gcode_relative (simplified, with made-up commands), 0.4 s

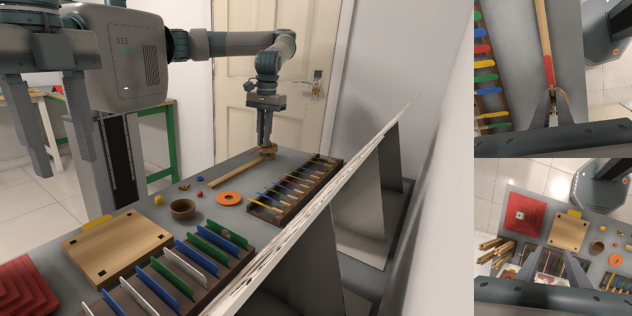R 443 -420 213, 0 0 -100, 0 100 0, 50. L 484 185 69, 0 0 -100, -99 16 0, 14. Base. Camera 809 -586 356, -45 81 -39, 87 49 2

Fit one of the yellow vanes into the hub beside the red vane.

T2 G91 G1 X4.6 Y0.6 Z36.5 A0.1 B0.1 C-1.5 S13.8
